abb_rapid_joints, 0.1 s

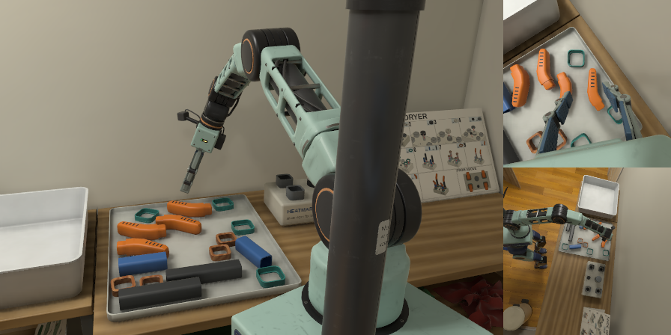R joints 12 58 -3 60 27 52 -82, 744 -88 130, 30 24 -92, 79 -60 10, 72. Torso joints 418. Base. Camera -317 415 608, 77 -52 -35, -56 -83 1
MoveAbsJ [12.2,57.5,-3.4,59.8,26.8,51.6,-82.4], vmax, fine, tool0;
g_MoveTo 72.2;
Set_torso [418.4];
Set_base [0.0,0.0,0.0];

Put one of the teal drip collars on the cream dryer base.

MoveAbsJ [9.4,60.6,-2.7,56.2,29.6,49.3,-74.6], vmax, fine, tool0;
Set_base [-0.1,0.2,0.0];
